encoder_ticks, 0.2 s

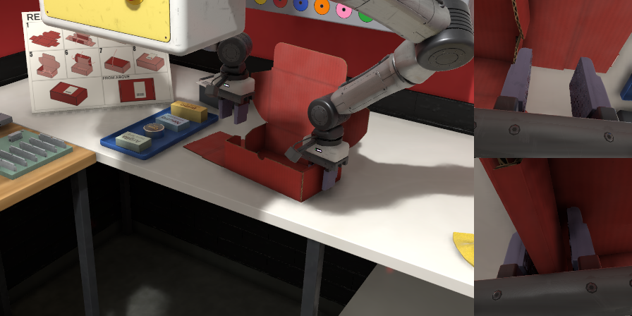R joints 63 31 -121 92 57 -49 89, 400 -174 27, 0 1 -100, 16 99 2, 28. L joints 56 28 -95 93 58 -73 62, 444 103 106, -1 0 -100, 17 99 0, 40. Torso joints 572. Camera -758 -671 701, 76 48 -45, 54 -84 3
2761,2404,676,3092,2699,1491,3060,28,2681,2368,972,3110,2704,1219,2752,40,572

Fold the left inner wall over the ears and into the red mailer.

2751,2407,677,3082,2695,1512,3054,1,2673,2437,977,3100,2736,1291,2674,40,572
